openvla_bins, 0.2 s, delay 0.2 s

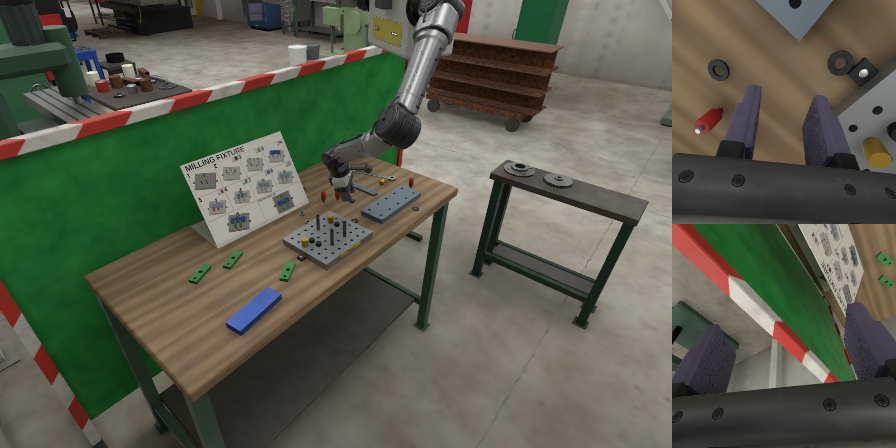R -277 -693 1338, 1 82 57, 37 53 -76, 94. L 46 -112 1517, 28 71 64, -22 70 -68, 38. Base. Camera 1739, -1 -82 -57

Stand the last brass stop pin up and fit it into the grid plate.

128 128 128 128 128 128 255 149 112 155 132 110 84 103 128 128 128
